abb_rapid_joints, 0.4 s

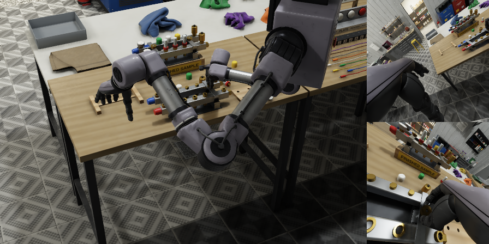R joints -3 -1 94 -33 -74 66, 428 -353 94, 1 2 -100, 48 -88 -1, 22, tips 15 27 124, 22 64 126, 5 64 125, -12 43 56, -28 40 51. L joints 23 63 119 80 -86 -3, 480 400 458, 0 0 -100, -82 57 0, 96, tips 15 12 123, 26 -105 124, 5 -106 125, -16 -106 122, -40 -102 103. Torso joints 704. Base. Camera -135 1454 1335, 29 -74 -61, -93 -36 -1
T_ROB_R: MoveAbsJ [-2.9,-0.5,94.1,-32.7,-73.6,65.9], vmax, fine, tool0;
T_ROB_R: g_MoveTo 22.4;
T_ROB_R: Set_thumb [14.8,26.8,124.3];
T_ROB_R: Set_index [22.0,64.4,125.6];
T_ROB_R: Set_middle [5.0,64.1,125.3];
T_ROB_R: Set_ring [-11.8,42.7,55.8];
T_ROB_R: Set_little [-27.7,40.2,51.0];
T_ROB_L: MoveAbsJ [23.0,62.7,118.9,80.1,-86.2,-3.4], vmax, fine, tool0;
T_ROB_L: g_MoveTo 96.0;
T_ROB_L: Set_thumb [15.0,12.0,123.1];
T_ROB_L: Set_index [25.9,-105.4,124.4];
T_ROB_L: Set_middle [5.0,-106.2,125.3];
T_ROB_L: Set_ring [-16.1,-106.3,121.7];
T_ROB_L: Set_little [-39.7,-102.0,103.2];
Set_torso [703.5];
Set_base [0.0,0.0,0.0];

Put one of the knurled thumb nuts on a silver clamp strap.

T_ROB_R: MoveAbsJ [10.8,-3.1,77.3,-38.1,-99.3,106.6], vmax, fine, tool0;
T_ROB_R: g_MoveTo 7.8;
T_ROB_R: Set_thumb [15.7,33.3,123.3];
T_ROB_R: Set_index [22.0,60.3,124.5];
T_ROB_R: Set_middle [5.0,61.5,124.8];
T_ROB_R: Set_ring [-11.6,42.2,55.9];
T_ROB_R: Set_little [-27.4,39.7,51.1];
T_ROB_L: MoveAbsJ [22.9,62.7,118.9,80.2,-86.1,-3.4], vmax, fine, tool0;
T_ROB_L: Set_thumb [15.0,11.9,123.1];
Set_base [0.1,0.2,0.0];
